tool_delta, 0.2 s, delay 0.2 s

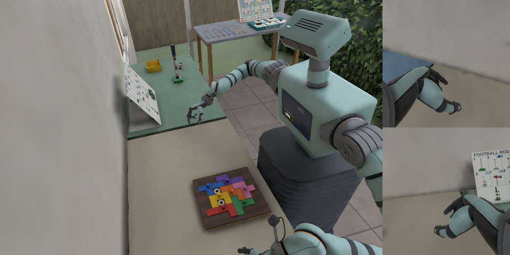R -56 717 902, -16 64 -75, -98 0 21, 20, tips 13 17 105, 13 62 105, 5 36 63. L 57 702 246, -63 64 44, 57 -1 82, 33, tips 12 -8 105, 13 -70 106, 5 -36 62. Base. Camera 848, -6 64 77, 100 10 0

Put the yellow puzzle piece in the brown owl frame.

R500500500500500500499t500500500i500500500m500500500 L496491494500500501501t500500500i500500500m500500500 B500500500
